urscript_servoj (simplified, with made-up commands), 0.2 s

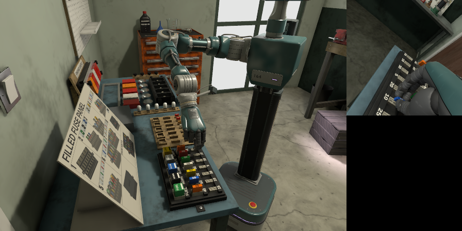R joints 102 47 -113 102 90 -34 7, 571 -67 73, 5 6 -100, 65 76 7, 0, tips 15 39 124, 24 54 125, 6 55 125, -10 40 57, -21 40 52. Torso joints 642. Camera 1115 226 556, -70 -51 -51, -59 81 0
servoj([1.7755, 0.8158, -1.9655, 1.7869, 1.5767, -0.5897, 0.1165])
rq_move(254)
set_thumb([0.015, 0.039, 0.124])
set_index([0.024, 0.054, 0.125])
set_middle([0.006, 0.055, 0.125])
set_ring([-0.010, 0.040, 0.057])
set_little([-0.021, 0.040, 0.052])
set_torso([0.642])

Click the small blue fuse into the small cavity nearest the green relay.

servoj([1.7472, 0.6669, -1.9403, 1.6387, 1.6079, -0.5853, 0.1185])
rq_move(255)
set_thumb([0.017, 0.052, 0.119])
set_index([0.022, 0.046, 0.122])
set_middle([0.005, 0.049, 0.123])
set_ring([-0.010, 0.042, 0.056])
